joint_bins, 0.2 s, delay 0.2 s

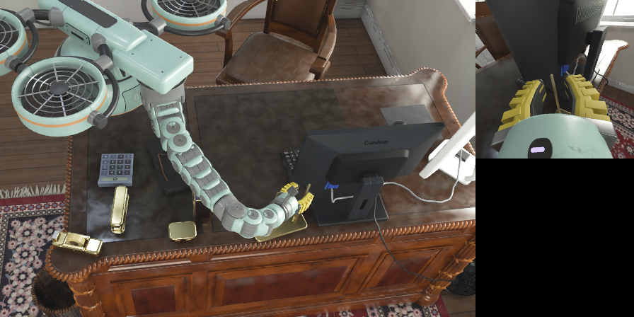R joints 33 27 -8 3 74 -34 -94, 738 68 201, 10 97 -24, 99 -9 6, 31. Torso joints 519. Camera 1015 -815 1503, -31 53 -79, 80 59 8

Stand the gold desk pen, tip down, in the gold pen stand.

134 135 127 123 134 127 128 152 128
